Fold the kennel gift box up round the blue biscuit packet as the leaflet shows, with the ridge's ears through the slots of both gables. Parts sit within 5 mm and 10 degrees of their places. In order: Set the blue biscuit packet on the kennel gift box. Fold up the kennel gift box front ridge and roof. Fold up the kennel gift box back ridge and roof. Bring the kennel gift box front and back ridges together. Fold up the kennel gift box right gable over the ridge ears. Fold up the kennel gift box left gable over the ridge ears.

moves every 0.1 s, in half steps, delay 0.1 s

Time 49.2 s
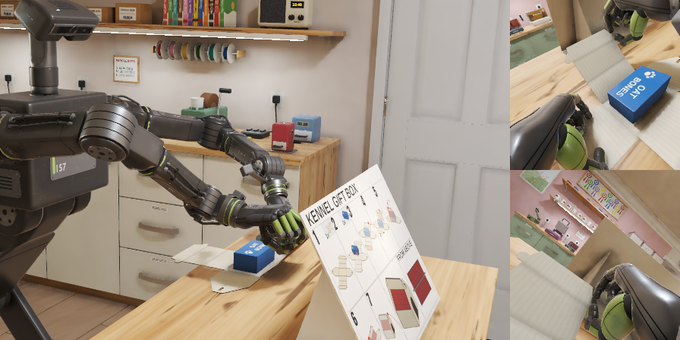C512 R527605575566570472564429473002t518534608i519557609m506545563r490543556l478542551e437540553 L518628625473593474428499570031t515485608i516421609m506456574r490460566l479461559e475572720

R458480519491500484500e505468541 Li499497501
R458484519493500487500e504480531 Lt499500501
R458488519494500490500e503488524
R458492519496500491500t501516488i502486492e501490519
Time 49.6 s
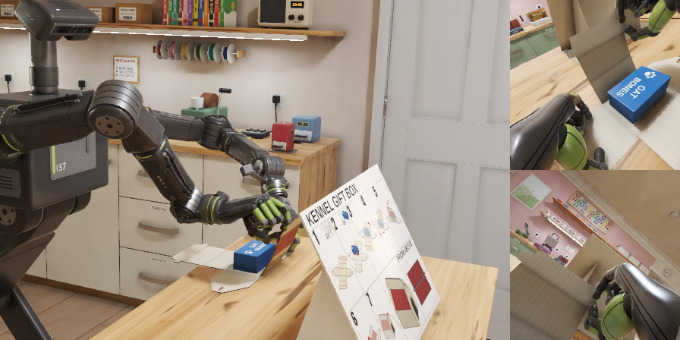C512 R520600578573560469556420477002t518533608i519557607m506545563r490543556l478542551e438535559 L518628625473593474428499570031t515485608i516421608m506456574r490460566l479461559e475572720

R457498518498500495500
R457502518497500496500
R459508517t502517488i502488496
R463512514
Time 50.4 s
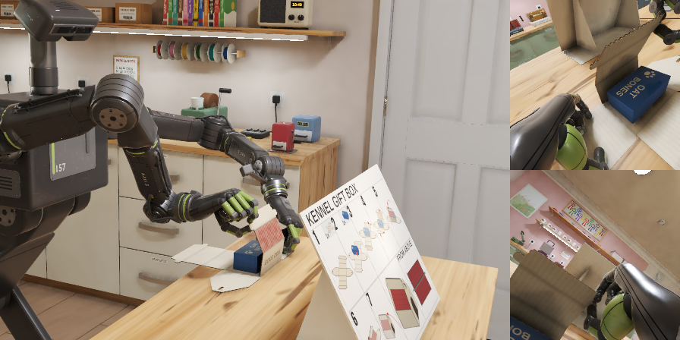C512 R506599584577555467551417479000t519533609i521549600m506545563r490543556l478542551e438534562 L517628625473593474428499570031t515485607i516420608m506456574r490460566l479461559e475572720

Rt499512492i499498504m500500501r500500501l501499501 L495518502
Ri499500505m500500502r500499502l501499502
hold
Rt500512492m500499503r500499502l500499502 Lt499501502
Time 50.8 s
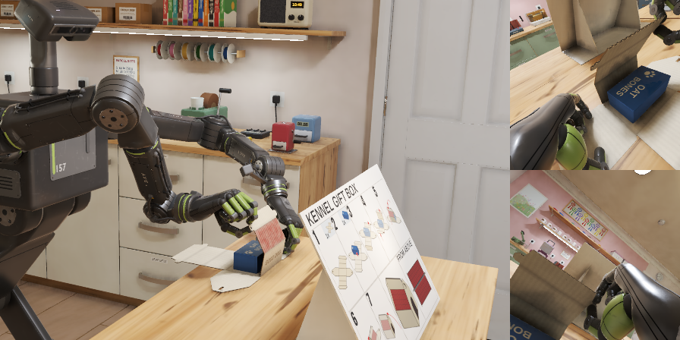C512 R506600584577555467551417479000t519533610i521547600m506545564r490542557l479541552e438534562 L518628625473593474429499570031t516485607i516420608m506456574r490460566l479461559e475572720

Rt499510493i499500505
R498500499t499508494i499502506m500499503r500499502l500499502e502506496
R492504502e502508496 Li499500501
R486508504m500500503r500500503l501500502
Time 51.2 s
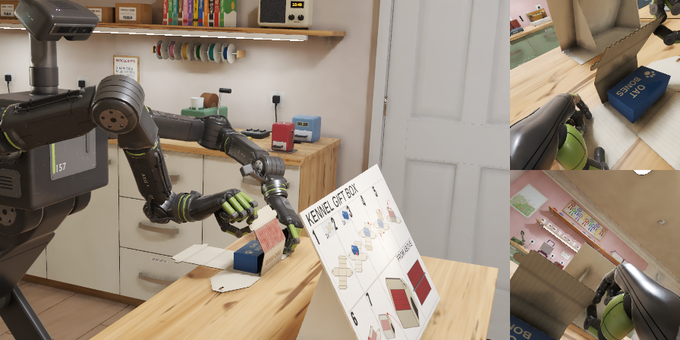C512 R506600585577555467551417479000t519532610i521547601m506543567r490541560l478540554e438534562 L518628625473593474429499570031t516485607i516421608m506456574r490460566l479461559e475572720

R484510505 Lt498501502
R486508506
R483510507
R483508507
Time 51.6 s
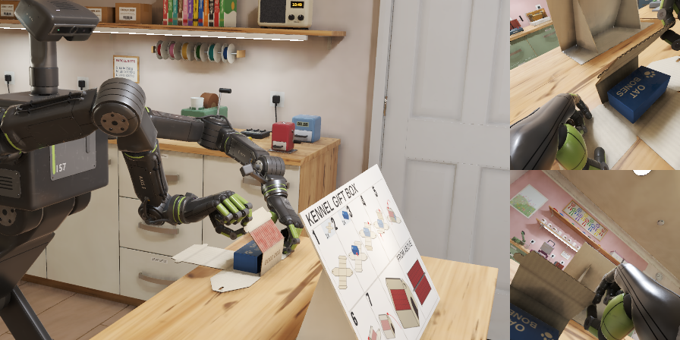C512 R502601586577555468551417479000t518532610i521547600m507543569r490541562l479540556e439536563 L518628625473593474429499570031t515485607i516421608m506456574r490460566l479461559e475572720

R486508506
R486508504i499502505m500500501r500499501l500500501
R492506502t499505495i498507506m500500502
Rt499498498i497514506r500500502l500500502 Li499500501
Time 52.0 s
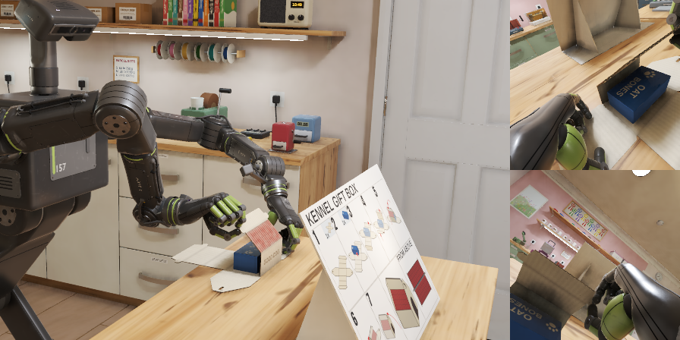C512 R500603587577555468551417479000t518536607i520548604m507543570r490541562l479540556e439537563 L518628625473593474428499570031t515485607i516421608m506456574r490460566l479461559e475572720

Rt500492501i498515503m500499503r500500502 Lt498501502
Rm500500502l500500502 L495518502
Rt500496500m500500502r500500502 Li499501501
Rm500501502r500500502l500499501 Lt497501502
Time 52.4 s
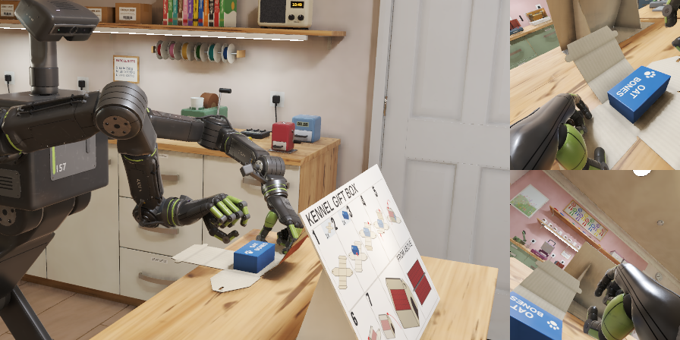C512 R500603587577555467551417479009t518529607i518564608m507543573r490541565l479540559e440537564 L518628625473593474428499570031t515485608i516421608m506456574r490460566l479461559e475572720

Rr500499501
R496498495501500503500l500499501e498500487
R492496485505500512500e488492462
R485492474508502518500e480482444
R474484477510502519500
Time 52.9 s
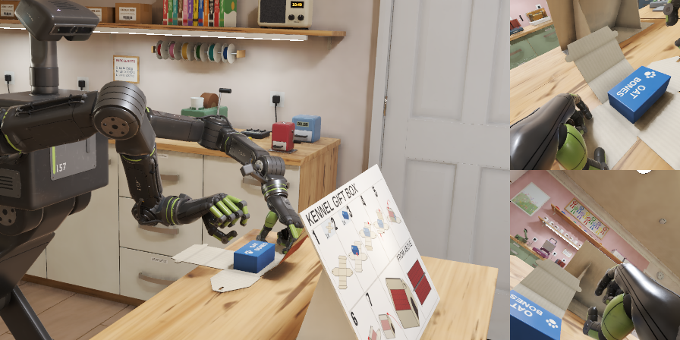C512 R499603586574559468554419478010t517529607i518565608m507544575r490540566l478539559e439536560 L518628625473593474428499570031t515485608i516421608m506456574r490460566l479461559e475572720

R465476486509500516500
R458470494508500515500
R461468497505502512500
R476480498
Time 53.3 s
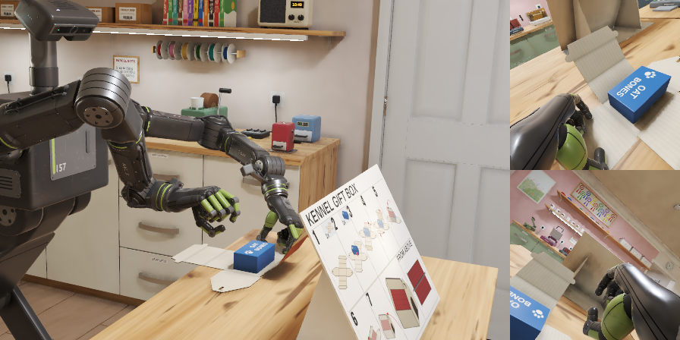C512 R492599583566570472564428472010t517529607i518565608m507544575r490540566l478539560e433529551 L518628625473593474428499570032t515485608i516421608m506456574r490460566l479461559e475572720

R492494498501502503500 Lt497500502
hold
R501500498500500500500
Rt500499500i500501500
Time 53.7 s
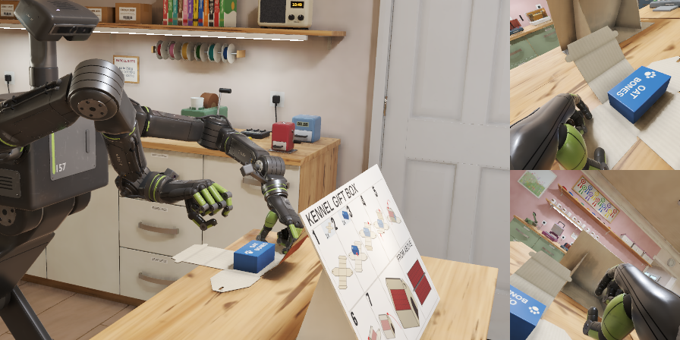C512 R489597583563572471566431471010t517529607i518565608m507544575r490540566l478539560e431526550 L518628625473593474428499570031t515485608i516421608m506456574r490460566l479461559e475572720

Rt500492507i498512505m499502507r500500503
Rt500472515i499534508m498517528r499504521l501497507 Li499500500
Rt499450510i501548504m497554540r496531545l498512535
Rt497447497i504548497m498576528r496574541l494550544
